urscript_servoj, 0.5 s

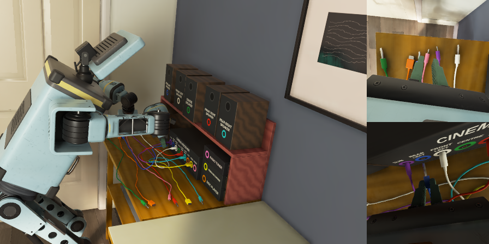R joints 117 -7 -101 72 -112 67 -92, 561 138 820, 37 15 -92, 0 -99 -17, 11. L joints 117 71 -101 121 65 -93 133, 431 417 821, 6 36 -93, 99 -16 0, 19. Torso joints 364. Base. Camera -69 -1401 1537, 41 85 -33, 91 -40 9
servoj([2.0352, -0.1163, -1.7597, 1.2608, -1.9503, 1.1704, -1.6130]) # right
rq_move(229) # right
servoj([2.0336, 1.2387, -1.7621, 2.1180, 1.1395, -1.6236, 2.3272]) # left
rq_move(211) # left
set_torso([0.364])
set_base([0.000, 0.000, 0.0000])

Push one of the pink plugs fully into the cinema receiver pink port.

servoj([2.0341, -0.1158, -1.7579, 1.2429, -1.9448, 1.1651, -1.6318]) # right
rq_move(255) # right
servoj([1.9759, 1.2297, -1.7876, 2.1099, 1.0602, -1.5558, 2.2832]) # left
set_base([0.000, 0.000, -0.0002])
